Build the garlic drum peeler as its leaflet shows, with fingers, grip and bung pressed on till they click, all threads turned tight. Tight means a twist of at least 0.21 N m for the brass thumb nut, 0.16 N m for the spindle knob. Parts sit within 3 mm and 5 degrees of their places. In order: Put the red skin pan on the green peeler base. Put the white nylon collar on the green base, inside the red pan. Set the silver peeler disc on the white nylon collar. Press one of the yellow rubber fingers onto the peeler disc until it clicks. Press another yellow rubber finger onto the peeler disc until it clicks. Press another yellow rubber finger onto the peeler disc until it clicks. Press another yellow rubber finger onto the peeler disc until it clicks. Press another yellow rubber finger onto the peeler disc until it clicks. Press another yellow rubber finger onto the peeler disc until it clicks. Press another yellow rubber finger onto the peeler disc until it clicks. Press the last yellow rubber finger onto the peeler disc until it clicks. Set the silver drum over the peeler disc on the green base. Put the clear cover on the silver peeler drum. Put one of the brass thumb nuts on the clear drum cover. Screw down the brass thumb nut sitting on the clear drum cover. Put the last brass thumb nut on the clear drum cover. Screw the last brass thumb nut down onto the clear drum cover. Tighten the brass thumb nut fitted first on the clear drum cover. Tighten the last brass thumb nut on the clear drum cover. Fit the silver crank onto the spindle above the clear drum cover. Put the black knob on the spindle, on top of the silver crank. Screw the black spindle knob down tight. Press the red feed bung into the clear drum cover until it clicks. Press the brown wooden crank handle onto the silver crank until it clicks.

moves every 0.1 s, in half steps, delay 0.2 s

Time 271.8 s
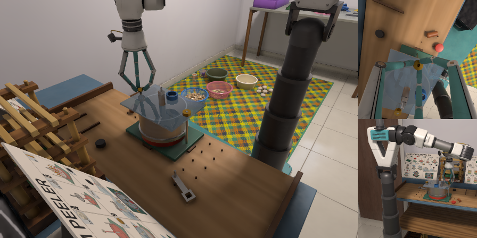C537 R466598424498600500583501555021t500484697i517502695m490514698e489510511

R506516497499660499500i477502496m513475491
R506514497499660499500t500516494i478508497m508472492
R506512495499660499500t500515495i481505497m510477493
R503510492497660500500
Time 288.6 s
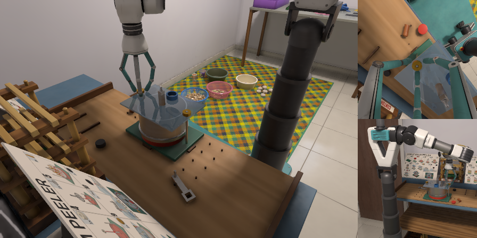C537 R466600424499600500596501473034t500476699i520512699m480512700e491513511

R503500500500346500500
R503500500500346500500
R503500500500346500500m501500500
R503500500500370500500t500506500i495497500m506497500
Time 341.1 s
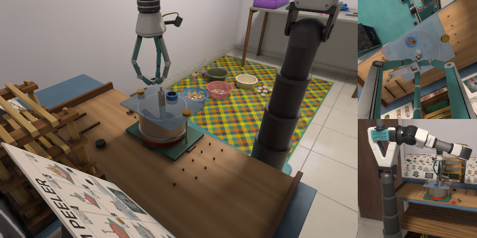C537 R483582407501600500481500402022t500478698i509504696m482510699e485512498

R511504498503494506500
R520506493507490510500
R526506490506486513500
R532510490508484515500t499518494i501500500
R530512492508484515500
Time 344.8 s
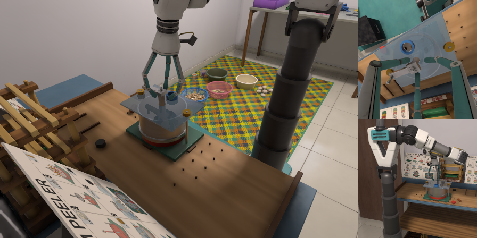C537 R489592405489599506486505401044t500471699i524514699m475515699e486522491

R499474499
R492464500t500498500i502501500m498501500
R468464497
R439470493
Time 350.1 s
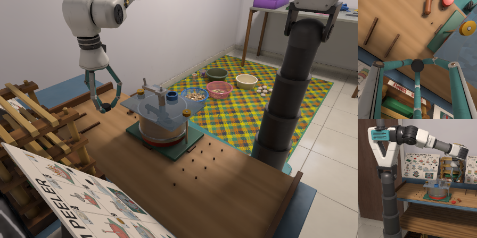C537 R441601404499600499588501452029t500479698i518511698m481511699e482515484

R634410533501372499500e505434571
R636418528501372499500
R633432523501372499500
R624456509503370497500
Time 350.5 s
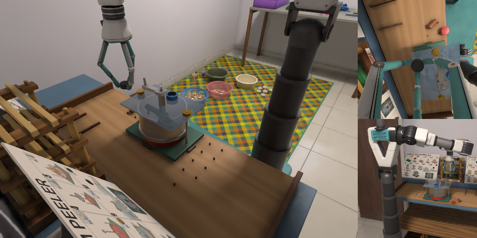C537 R460584410499600499598502522029t500479698i518511698m481511699e482504498

R612482496503372497500
R596506484501376499500
R582522477501386499500
R563526481501408499500
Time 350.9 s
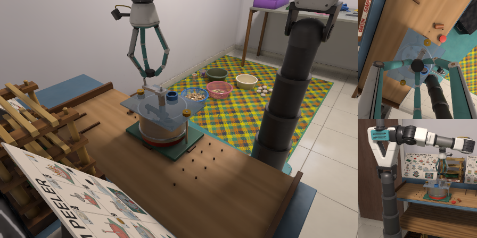C537 R480577412499600500558501581029t500479698i518511698m481511699e483499503

R545520484500434497500
R526512490499462499500
R514506495499482499500
hold
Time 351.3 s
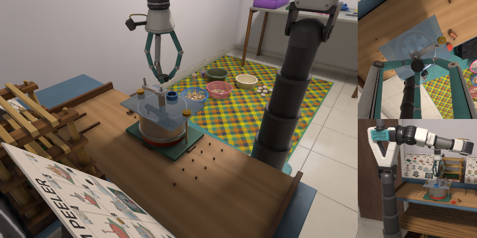C537 R489581409500600500511500599029t500479698i518511698m481511699e482503500

hold
Rm523488491
hold
R501500499
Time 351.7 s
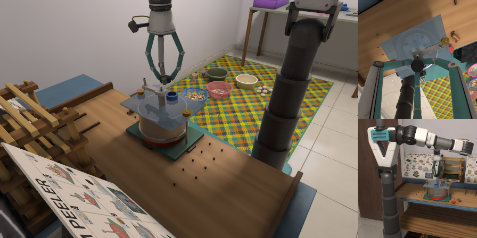C537 R490581408501600500506500600029t500479698i518511698m481511699e482503499

R499502499
R496502496
R492504494
R490506492499500501500
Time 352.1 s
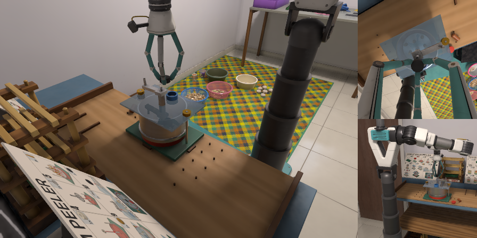C537 R490581408501600500506500600029t500479698i518511698m482511699e482503499

R489506494
R489508494
R492510494
R495514494
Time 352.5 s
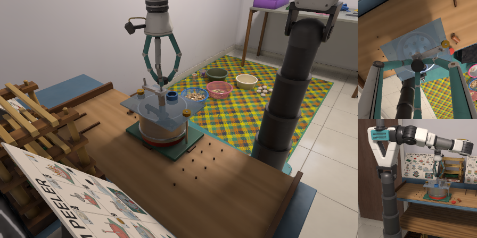C537 R488582407500600499506501600029t500479698i518511698m482511699e482504499

R497516497
hold
R503508500
Rt500515496i478488492m523486491
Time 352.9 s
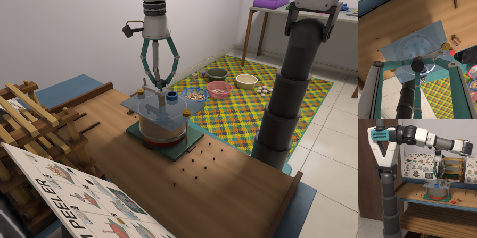C537 R486584406500600499506501600029t500479698i518511698m482511699e482505498

hold
hold
hold
R503504500
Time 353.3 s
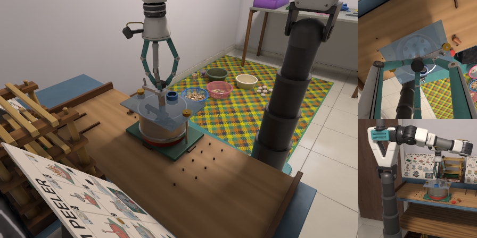C537 R486585406500600499506501600029t500479698i518511698m481511699e482505498

R503508500
R504510502
R504508502500508500500
R503506500499548501500
R503502500499594501500e501494507
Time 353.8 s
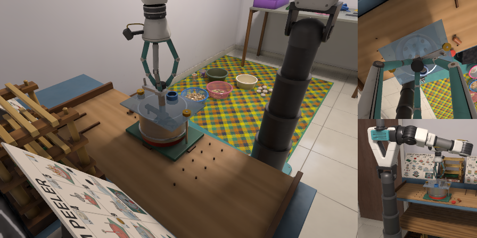C537 R487586406500600499507501600029t500479698i518511698m481511699e482505498

R503502500500632500500
R503502500500648500500
R504504499500652500500
R504502499500654500500
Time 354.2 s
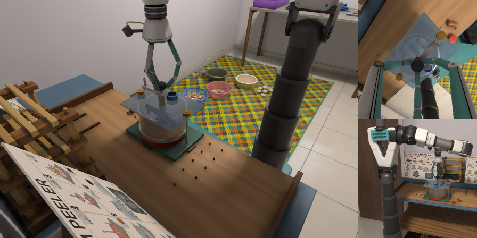C537 R487586406500600499555501584029t500479698i518510698m482511699e482506498

R503502500500654500500
R503502500500654500500
R503502500500654500500t500513497i482491494m519489493
R504502499501654501500t500515496i480489493m521487492
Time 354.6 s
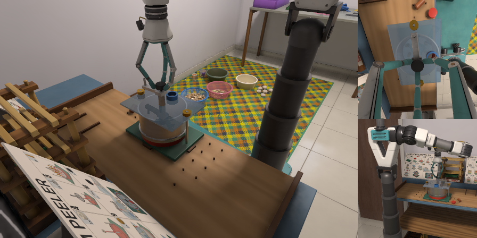C537 R487586406499600499599501513029t500479698i518510698m482511699e483508498

R503504500501654501500t500516495i478489492m522487491
R503504500501654501500
R503502500500654500500e503506503
R503502500500654500500
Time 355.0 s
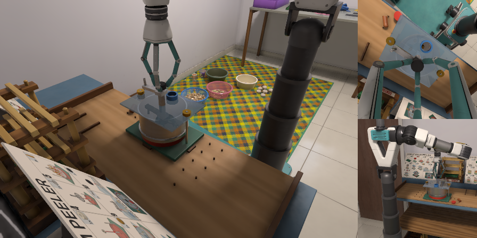C537 R487586406499600501574502432029t500479699i519510698m482511698e484511497

R503502500500654500500
R503502500500654500500
R503502500500654500500
R503502500500656500500
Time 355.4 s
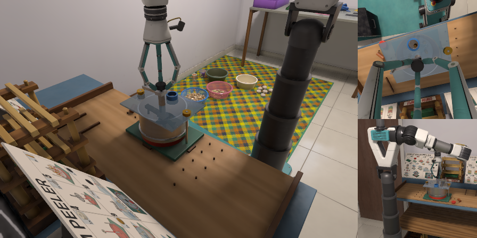C537 R487586406500600501496501400029t500479699i518510698m482511698e484513497

R503502500500656500500
R503502500500654500500
R503504500500654500500m522486491e507508507
R503502500500654500500
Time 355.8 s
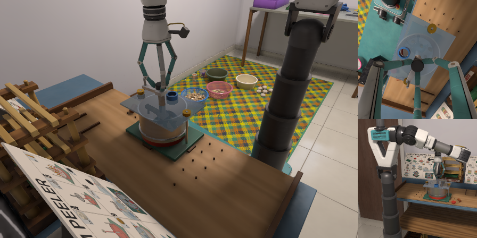C537 R487586406501600501420502439029t500479698i518510698m482511698e486516497

R503502500500654500500
R503502500500654500500
R503502500500654500500
R503504500500646500500t500512497i483492495m516489494
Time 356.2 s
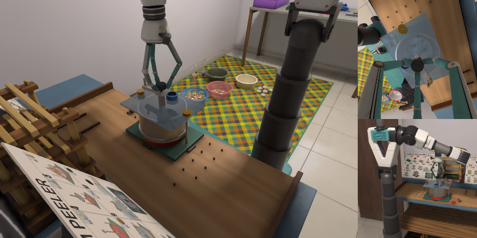C537 R487586406502600500402502522029t500479699i518510698m482511698e487519498

R503504500500602500500t500504499i494497498m506496498
R503502500500544500500t500499500i501500500m500501500
R503502500500466500500t500499500i501500500m499501500
R503502500500406500500t500498500i501501500m499500500
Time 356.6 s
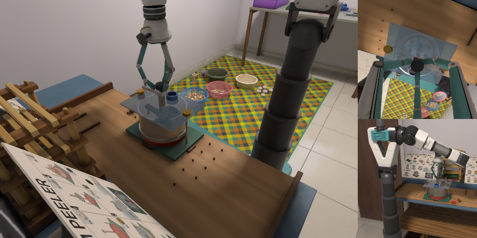C537 R487586406501600499442502581031t500478699i519511698m481511699e489523498

R501502499499368501500t500498500i501501500m498501500
R503500500499352501500t500498500i502501500
R503500500499348501500e486464505
R503500500499346501500t500498500i502501500m499501500
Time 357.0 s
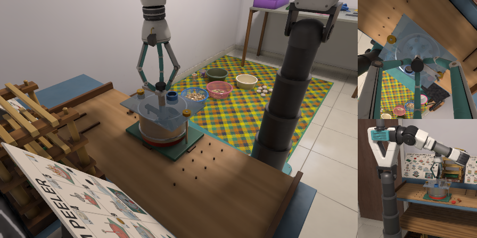C537 R487586406502600499411502545036t500475699i521512699m479513699e489521498

R503500500499346501500m498501500
R504500499499346501500t500498501i501501501
R504500499499346501500i501501501m499500501
R503500500499346501500
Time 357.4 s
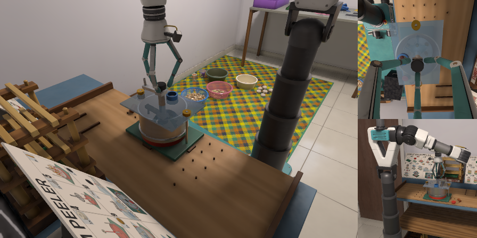C537 R487586406501600500408501461040t500473699i523513699m477514699e487517498

R503500500499346501500
R503500500499346501500
R503500500499346501500
R503500500499346501500m499500500
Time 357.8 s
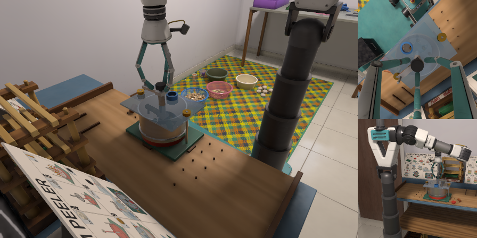C537 R487586406501600500471500404042t500472700i524514700m476514700e485514498

R503500500500346500500
R503500500501346501500
R503500500501346501500
R503500500499346501500
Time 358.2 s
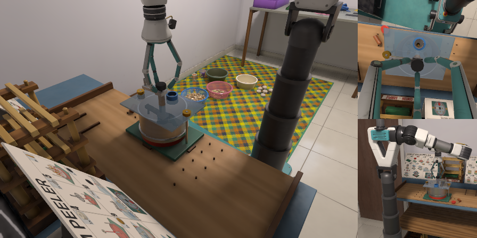C537 R487586406501600500555499416043t500472700i524514700m476514700e484512498

R503500500499346501500
R503500500499346501500e494476505
R503500500500344500500
R504500499500344500500
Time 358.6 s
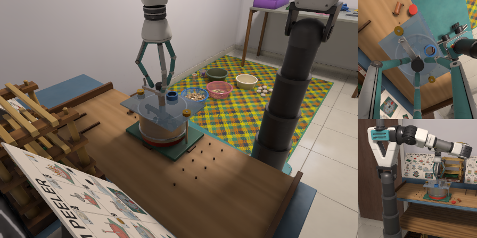C537 R486586406500600500599500488043t500472700i524514700m476514700e484510498

R504500499500346500500
R503500500499346501500
R504500502499346501500
R503500500499352501500t500504500i497499500m503499500
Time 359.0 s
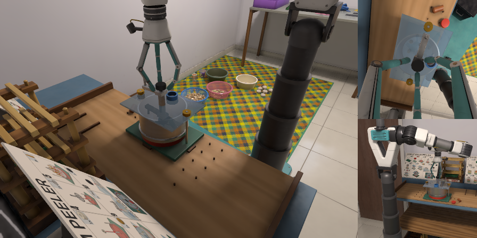C537 R487586406500600500573500569043t500472700i524514700m476514700e483508497

R503500500500382500500t500509500i492496500m508496500
R503500500500420500500t500512500i490494500m511494500
R503502500500458500500t500505498i494496498m506496498
Rt500511495i486490494m515492494
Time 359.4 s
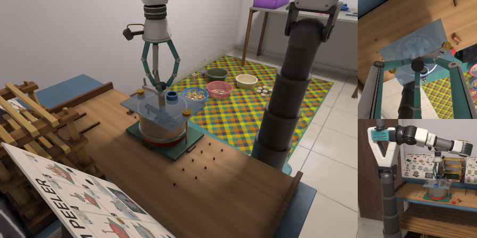C537 R487586406500600500504500600033t500478700i520512700m480512700e482506497

Rt500518493i478485490m524487490
Rt500519493i477485490m524487490
hold
Rt500518494
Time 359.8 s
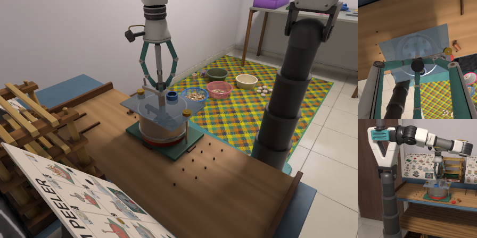C537 R487586406500600500491500600030t500479699i518511699m481511699e482506497

R503500500500526500500
R503500500500574500500
R503500500500618500500e501496507
R501500501501646501500i475488491
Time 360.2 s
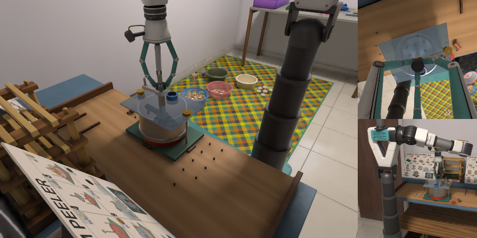C537 R487586406500600500498500600029t500480698i519510699m482511699e482506497

R501500501501654501500
R501500501501658501500
R503500503500658500500m522485491
R503500503500658500500
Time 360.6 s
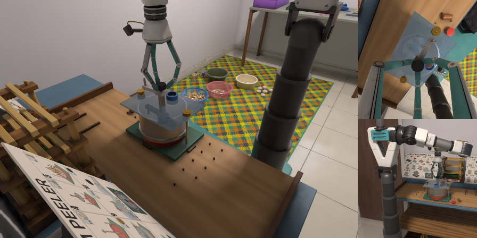C537 R487586406500600500570500572029t500480698i519510699m482512699e482507497

R504500502500658500500
R504500502500658500500
R504500502500658500500
R504500502500658500500
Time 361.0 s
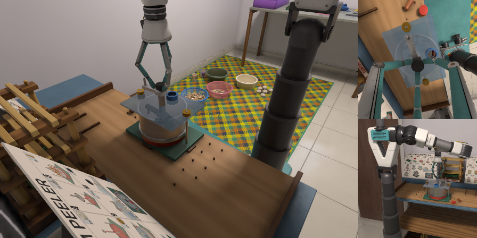C537 R486586406500600500600500491029t500480698i519511699m482511699e483509498

R504500502501658501500e503504503
R504500502501658501500
R504500499500658500500
R504500499500658500500
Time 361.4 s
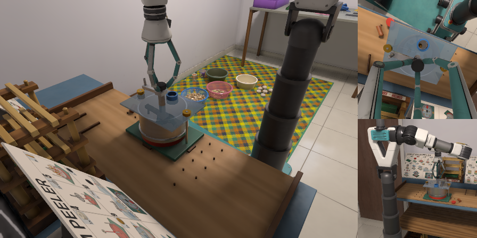C537 R487586407500600500555500417029t500480698i519511699m482511699e484511498

R504500499500658500500
R504500499500658500500
R504500499500658500500t500517495i475488490m522485491
R504500499500658500500
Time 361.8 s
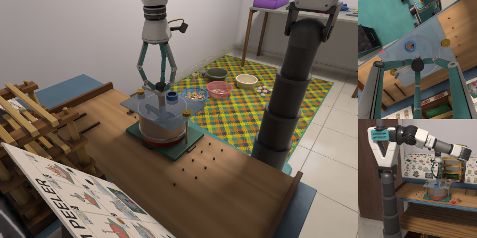C537 R487586407500600500470500405029t500480698i519511699m482511699e485514498

R504500499500658500500
R504500499500658500500e507510505
R503500500500658500500
R501500499500658500500
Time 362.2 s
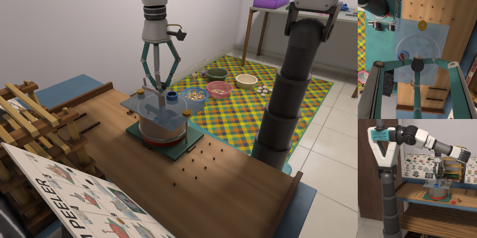C537 R487586406501600500407500464029t500480698i519511699m482511699e487517498

R501500499500660500500
R501500499501660501500
R503500500501630501500t500509498i487494496m511492496
Rt500501500i500500501m501500500
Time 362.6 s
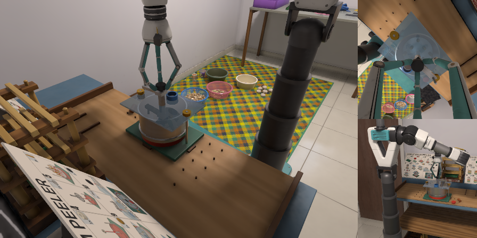C537 R487586406501600499414501550029t500480699i518511699m481511699e488521498

R503500500500506500500t500499500i501500500m500501500
R503500500500434500500t500499500i501501500m499501500
R503502500500384500500t500498499i501501499m499500499
R503502500500358500500t500498500i502501500m498501500
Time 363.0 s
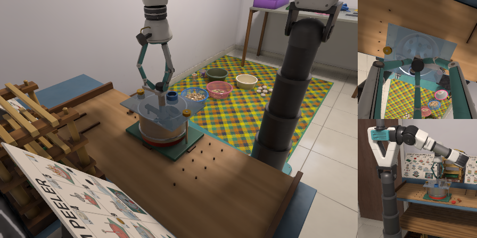C537 R487586406500600500439500579033t500478699i521512700m480512699e490524497

R503502500500348500500t500497500m498501500e483460508
R503500500500346500500i502501500
R503500500499346499500t500498500i502501500m498501500
R503500500499346499500
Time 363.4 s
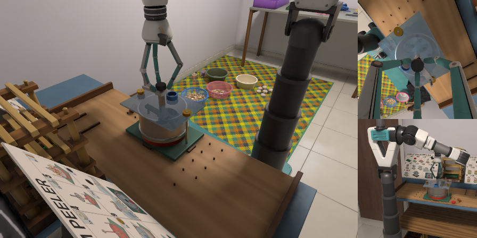C537 R487586406500600500401500513038t500475699i522513700m478513699e488520497

R503500500499346499500t500499500
R503502500499346501500
R503502500499346501500
R503502500500346500500
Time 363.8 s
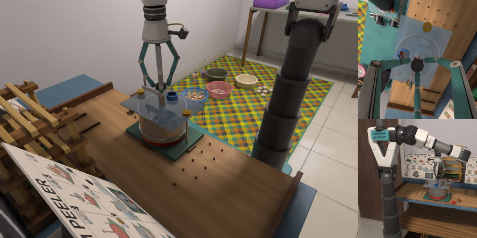C537 R487586406501600500426500433042t500473699i524514699m476514699e486516498

R503500500500346500500
R503500500500346500500t500499501
R503500500500346500500
R503500500500346500500
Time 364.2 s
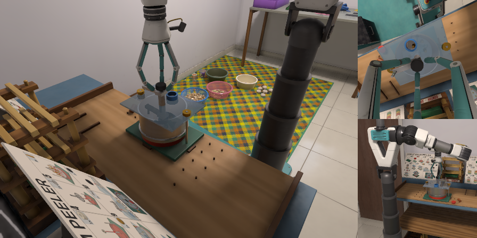C537 R487586406501600500504500400042t500473699i524514699m476514699e485513498

R503502500500346500500
R503500500500346500500
R503502500500346500500
R503500500499346501500
